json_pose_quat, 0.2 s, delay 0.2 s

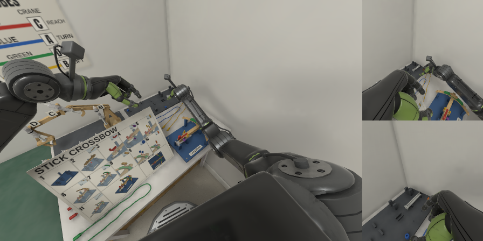R 701 -237 144, 54 36 -76, 56 -83 1, 38, tips 15 10 124, 15 84 126, 7 43 74, -10 40 66, -21 39 59. L 450 -24 364, -23 -63 -75, -94 34 1, 19, tips 15 -23 124, 15 -71 126, 6 -43 74, -10 -40 66, -21 -39 60. Base. Head -24 49. Camera 92 -30 626, 60 -27 -75, -41 -91 0
{"right": {"position": [0.701, -0.237, 0.144], "rotation": [0.098, -0.896, -0.279, -0.332], "gripper": 0.038, "thumb": [0.015, 0.010, 0.124], "index": [0.015, 0.084, 0.126], "middle": [0.007, 0.043, 0.074], "ring": [-0.010, 0.040, 0.066], "little": [-0.021, 0.039, 0.059]}, "left": {"position": [0.450, -0.024, 0.364], "rotation": [0.294, 0.538, -0.764, 0.203], "gripper": 0.019, "thumb": [0.015, -0.023, 0.124], "index": [0.015, -0.071, 0.126], "middle": [0.006, -0.043, 0.074], "ring": [-0.010, -0.040, 0.066], "little": [-0.021, -0.039, 0.060]}, "base": [0.000, 0.000, 0.000], "head": [-0.421, 0.850]}

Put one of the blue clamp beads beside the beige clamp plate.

{"right": {"position": [0.700, -0.236, 0.145], "rotation": [0.096, -0.895, -0.280, -0.333], "middle": [0.007, 0.044, 0.074], "ring": [-0.010, 0.041, 0.066]}, "left": {"position": [0.448, -0.024, 0.365], "rotation": [0.293, 0.537, -0.764, 0.203], "thumb": [0.016, -0.023, 0.124], "middle": [0.006, -0.044, 0.075], "little": [-0.022, -0.039, 0.059]}, "base": [0.011, -0.009, -0.002]}
